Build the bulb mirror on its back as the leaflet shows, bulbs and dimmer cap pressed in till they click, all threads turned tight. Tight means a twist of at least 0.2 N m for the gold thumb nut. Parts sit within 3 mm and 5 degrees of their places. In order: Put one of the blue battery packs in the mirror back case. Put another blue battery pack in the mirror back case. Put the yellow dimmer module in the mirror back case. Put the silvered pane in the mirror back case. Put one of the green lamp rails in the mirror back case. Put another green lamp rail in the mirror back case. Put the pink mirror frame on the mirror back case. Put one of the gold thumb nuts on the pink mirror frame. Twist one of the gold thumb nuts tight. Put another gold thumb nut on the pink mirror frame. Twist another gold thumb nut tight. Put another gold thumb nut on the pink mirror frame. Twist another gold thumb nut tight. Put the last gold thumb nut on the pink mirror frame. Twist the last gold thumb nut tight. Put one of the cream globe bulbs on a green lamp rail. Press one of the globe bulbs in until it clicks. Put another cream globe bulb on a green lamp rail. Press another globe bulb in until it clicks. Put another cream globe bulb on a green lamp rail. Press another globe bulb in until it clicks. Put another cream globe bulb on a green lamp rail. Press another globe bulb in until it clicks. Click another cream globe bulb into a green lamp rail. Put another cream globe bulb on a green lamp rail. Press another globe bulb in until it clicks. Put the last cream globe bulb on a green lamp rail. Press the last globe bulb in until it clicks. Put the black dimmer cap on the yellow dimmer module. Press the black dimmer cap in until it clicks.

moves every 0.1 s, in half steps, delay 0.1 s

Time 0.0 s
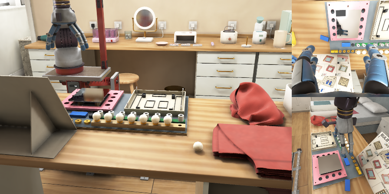C522 R418559531499600500599501485126t518426647i518574647m482574647r482426647e394465616

hold
R496500499500508500500t500504500i500496500m500496500r500504500
R487500501503520500500t500507500i500493500m500493500r500507500
R474500501504540501500t500510500i500490500m500490500r500510500
R463500500506562499500t500510500i500490500m500490500r500510500
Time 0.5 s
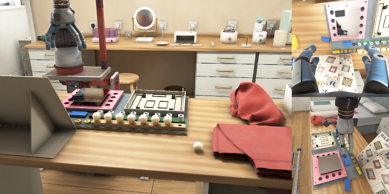C522 R416559531500600501597501474121t518432647i518568647m482568647r482432647e393465616

R454498499507578497500t500509500i500490500m500490500r500510500
R450498501507584497500t500507500i500489500m500489500r500511500
R448500500507586497500t500505500i500489500m500489500r500511500
R447500501508586496500t500505500i500489500m500489500r500511500
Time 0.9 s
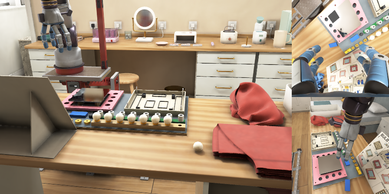C522 R407559531503600505567502425097t518443647i518556647m482556647r482444647e391464616

R447500501506586495500t500506500i500489500m500489500r500511500
R447498501505588494500t500507500i500489500m500489500r500511500
R448498500503586492500t500508500i500489500m500489500r500511500
R450500501503584492500t500509500i500489500m500489500r500511500
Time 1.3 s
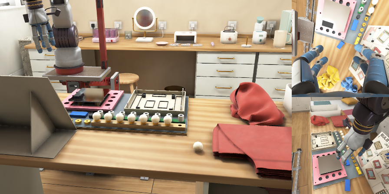C522 R394559531513599504500504400074t518451647i518541647m482541647r482459647e386464618

R456500503502572494500t500509500i500489500m500489500r500511500
R466498503501556496500t500509500i500495500m500495500r500505500
R479498502500536497500t500509500i500496500m500496500r500504500
R487500501498520499500t500510500
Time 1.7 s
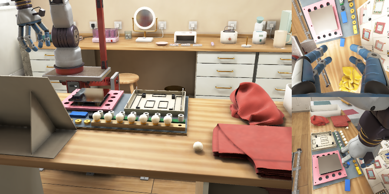C522 R387558532517599499460506408056t518461647i518533647m482533647r482467647e384463621

R493500500500510500500t500505500
R497500500500504500500i500497499m500497499r500503499
R500500500500502500500t500502500i500499500m500499500r500501500
hold
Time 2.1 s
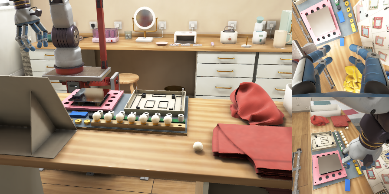C522 R386558532517598497454505412047t518468647i518530647m482530647r482470647e383463622

hold
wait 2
R500504500
R500512497e500510497
R500522497e500522497
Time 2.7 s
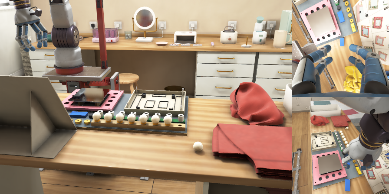C522 R386559532517598497453505412045t518470647i518531647m482531647r482469647e383463622

R501534498e500534500
R500542500e500540500
R498550499e500542497
R500554500e499540494
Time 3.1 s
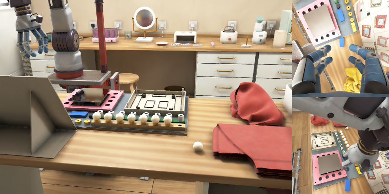C522 R386567531517598497453506412045t518470647i518531647m482531647r482469647e383472621

R500546500e500538497
R500540500e500538500
R499538502e499540502
R500542500e500540500
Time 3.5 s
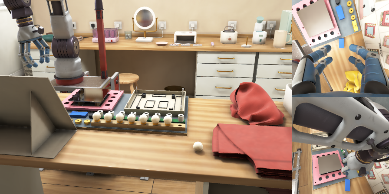C522 R386577531517598497453505412045t518470647i518531647m482531647r482469647e383480621

R500540500e500540500
R502542501e500540500
R500542503e500540500
R499540502e500540500
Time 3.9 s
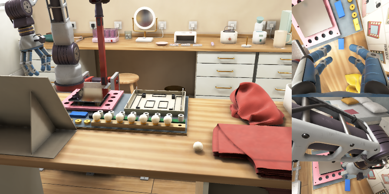C522 R386585531517598497453505412045t518470647i518531647m482531647r482470647e383487621

R500540500e500540500
R500540500e500540500
R500540500e500540503
R499540502e500542503
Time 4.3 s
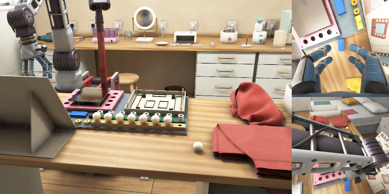C522 R386595531517598497453505412045t518470647i518531647m482531647r482470647e383497621

R502542501e500542503
R502542501e500542500
R500540500e500542500
R500534500e500542503
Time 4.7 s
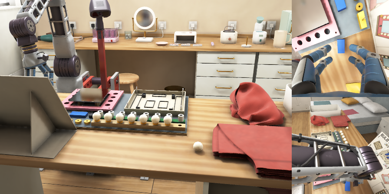C522 R386604532517598497453506412045t518470647i518531647m482531647r482469647e383507621

R500524500e501538506
R500514500e500522503
hold
hold
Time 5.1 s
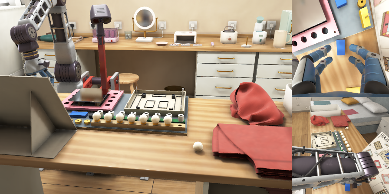C522 R386608532517598497453506412045t518470647i518531647m482531647r482470647e383512622

R499518502
R499534504
R499546504
R500548503
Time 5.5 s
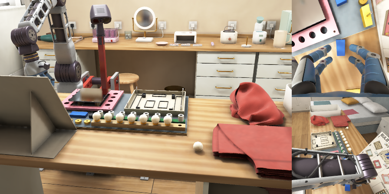C522 R386612532517598497453506412045t518470647i518531647m482531647r482470647e383512620

R500536500
R500520500
R500510500
hold
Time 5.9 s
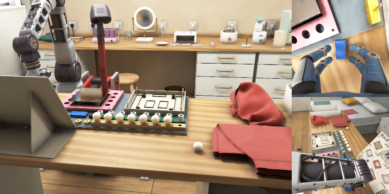C522 R386619532517598497454506412045t518470647i518531647m482531647r482470647e383512617

hold
hold
R500514500
R500526500
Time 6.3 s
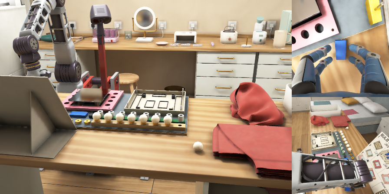C522 R386621532517598497454505412045t518470647i518531647m482531647r482470647e383512617

R500528500
R500522500
R498514499499500502500
hold
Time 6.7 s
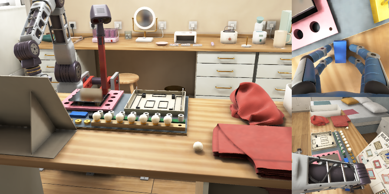C522 R386626532517599497453505412045t518470647i518531647m482531647r482470647e382513614

hold
hold
R500504500t500505500i500496500m500496500r500504500
R500506500t500506500i500494500m500494500r500506500
R500506500t500506500
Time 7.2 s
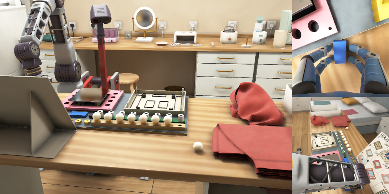C522 R386626532517599497453505412041t518472647i518529647m482529647r482471647e382513614

Rt500506500i500494500m500494500r500506500
Rt500503499i500497499m500497499r500503499
Rt500507498i500490497m500490497r500510497
Rt500512495i500483494m500483494r500516494
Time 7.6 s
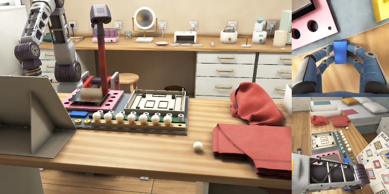C522 R386627532517599497453505412032t518477647i518524647m482524647r482476647e382513614

Rt500514495i500480493m500480493r500519493
hold
R500496500
R500480503500502500500
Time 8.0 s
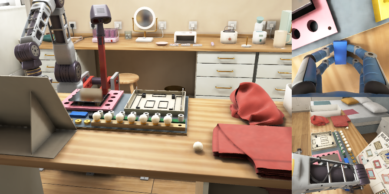C522 R386627532517599497453505412029t518478646i518523646m482523646r482478646e382513614

R498460506500508503500
R487444518500528507500
R477440532500550510500
R467448545502568514500
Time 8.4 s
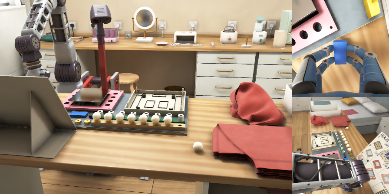C522 R384618535513599495441503419029t518478646i518523646m482523646r482478646e383512620

R463462552504580518500
R460474555508586520500
R459484554510586517500
R462492549512582514500
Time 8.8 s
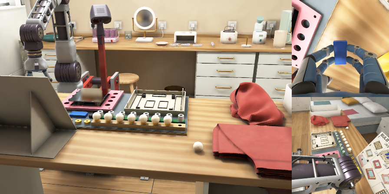C522 R375610546496600495406495466029t518478646i518523646m482522646r482478646e384510635

R467494543513572512500
R475496531510552510500
R484498518508532506500
R493500507503514502500
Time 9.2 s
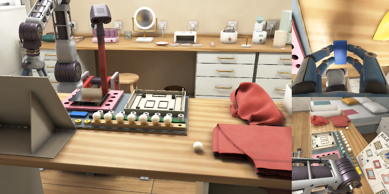C522 R369609555489599506401488511029t518478646i518523646m482522646r482478646e384510638

R499502502502504501500
R500500500
hold
hold
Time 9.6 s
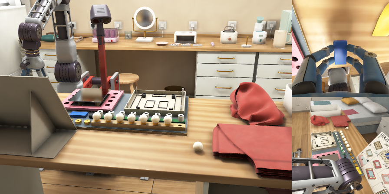C522 R368609555489599508402487515029t518478646i518523646m482522646r482478646e384510637

B500504500
B500510500
B500518500
B500526500
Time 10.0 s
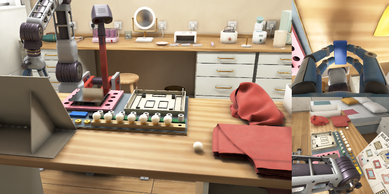C522 R372609555489599508402488515029t518478646i518523646m482522646r482478646e388510637

B500533500
B500539501
B500545501
B500551500
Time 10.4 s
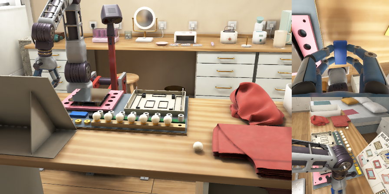C522 R388609552489599508402488514029t518478646i518523646m482522646r482478646e405510634

B500556500
B501560500
B501564501
B500568501
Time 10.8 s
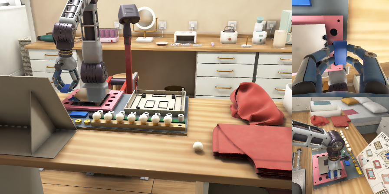C522 R410609548489599508402488514029t518478646i518523646m482522646r482478646e423510631

B500570501
B500571500
B500572500
B501573500
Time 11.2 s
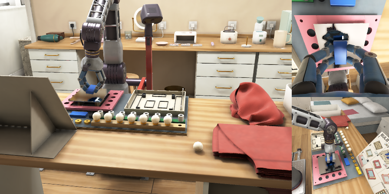C522 R444609543489599508402487514029t518478646i518523646m482522646r482478646e460510626

B501572501
B500570501
B500568500
B501565500
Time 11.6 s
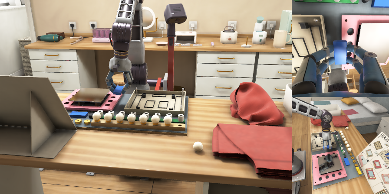C522 R471609539488599508402487514029t518478646i518523646m482522646r482478646e483510622

B501561500
B500557501
B500552501
B500546500
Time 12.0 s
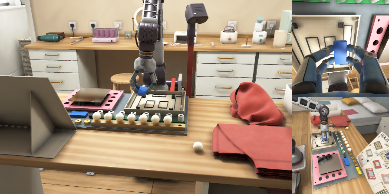C522 R500609535488599508402487514029t518478646i518523646m482522646r482478646e515510617

B500540500
B501534500
B501527500
B500520500
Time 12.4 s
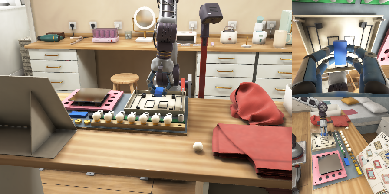C522 R515609532488599508402487514029t518478646i518523646m482522646r482478646e530510615

B500512500
hold
hold
hold
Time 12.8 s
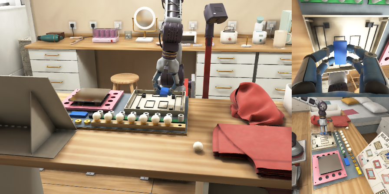C522 R517609532488599508402487514029t518478646i518523646m482522646r482478646e533510614

hold
hold
R498514503
R495528504500502500500
R495528504
